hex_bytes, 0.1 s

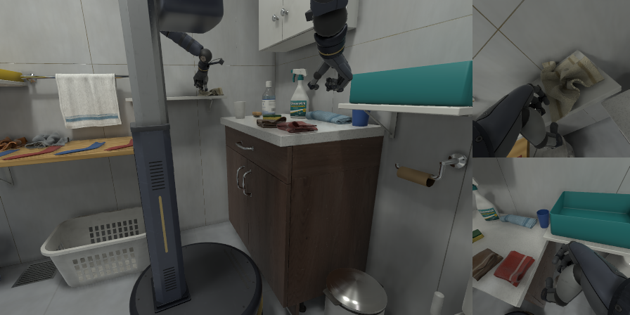R 256 -3 731, -26 80 54, 94 9 33, 18, tips 17 24 106, 17 70 108, 7 43 74, -10 41 66, -22 39 60. L -197 -22 1475, -3 100 6, 42 7 -91, 25, tips 17 -19 106, 17 -74 108, 6 -44 74, -10 -40 66, -21 -39 60. Base. Camera 1000, -1 26 97, 100 3 0

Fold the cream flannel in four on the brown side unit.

800800800800800800D0E8008008008008008008008008008008008008008008007FF7FA815800800800BDB800800800800800800800800800800800800800800800800800800
